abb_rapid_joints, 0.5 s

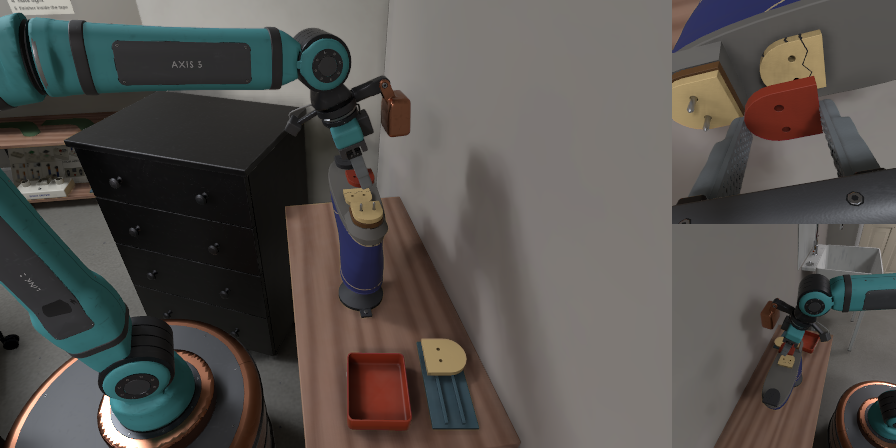R joints -10 -17 113 -4 64 12, 553 71 281, 35 0 -94, 2 100 1, 53. Camera 389 -580 672, 14 78 -61, 98 -17 0
MoveAbsJ [-9.8,-17.0,112.8,-4.0,64.3,12.4], vmax, fine, tool0;
g_MoveTo 52.5;

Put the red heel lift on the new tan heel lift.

MoveAbsJ [-0.8,-17.8,113.4,-1.0,64.1,2.6], vmax, fine, tool0;
g_MoveTo 42.6;
